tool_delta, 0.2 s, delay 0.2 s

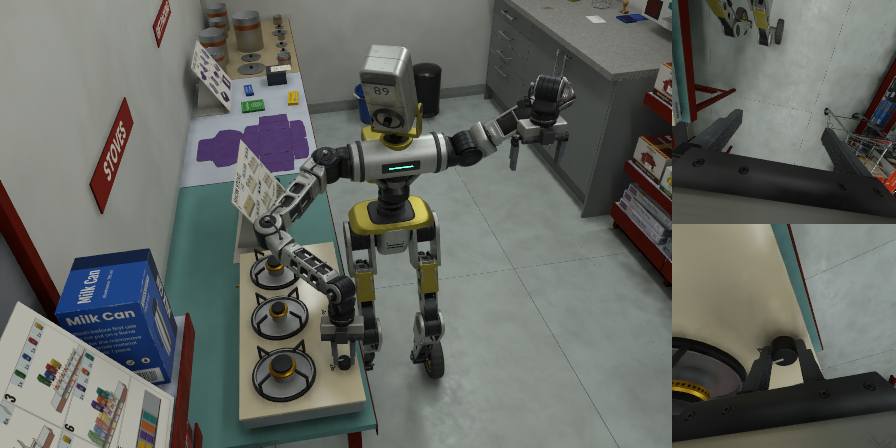R -53 1184 945, -1 96 -28, 100 0 -4, 33. L 476 795 1254, 0 100 0, 99 0 13, 110. Base. Camera 1285, -4 61 79, 100 6 0

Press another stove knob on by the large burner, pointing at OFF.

R500500501500500500519 L500500500 B500500500
